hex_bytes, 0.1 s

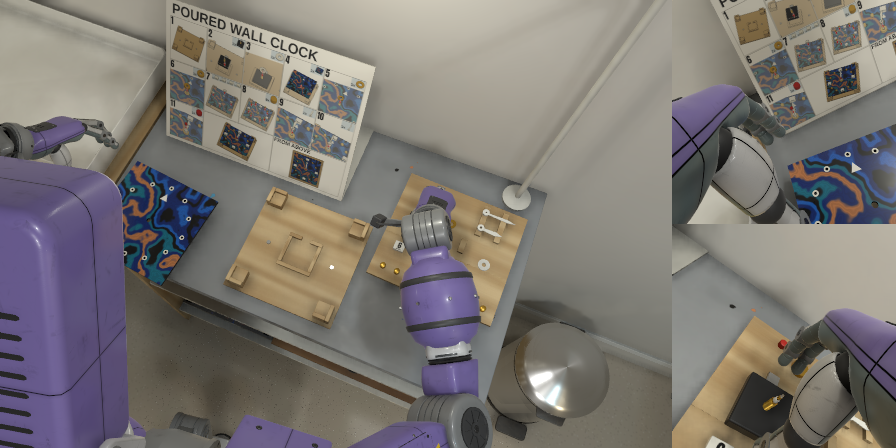R 176 980 414, 0 100 0, 41 0 91, 72, tips 15 3 124, 24 90 126, 6 90 125, -10 40 66. L -432 855 470, 20 97 -11, -41 -2 -91, 89, tips 15 5 125, 21 -99 125, 4 -99 125, -12 -100 122. Base. Camera 1033, 0 92 38, 100 0 0

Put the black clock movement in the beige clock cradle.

8008008008008008003E18008008008008008008008008008008008007408268BD7FB81E81011B800800800800800800800800800800800800800800800
